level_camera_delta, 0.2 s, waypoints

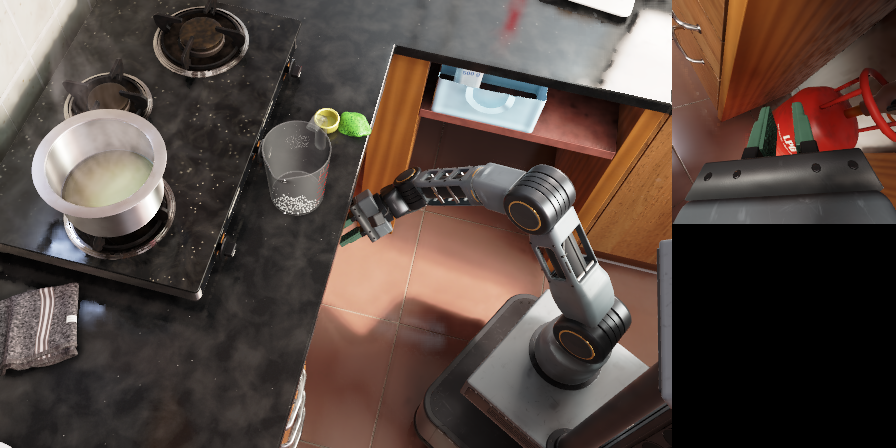R 68 1404 780, -82 42 -38, -57 -64 52, 22. Base. Camera 2022, 4 87 50, 100 -4 0

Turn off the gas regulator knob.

R463495540484529501500 B500500500
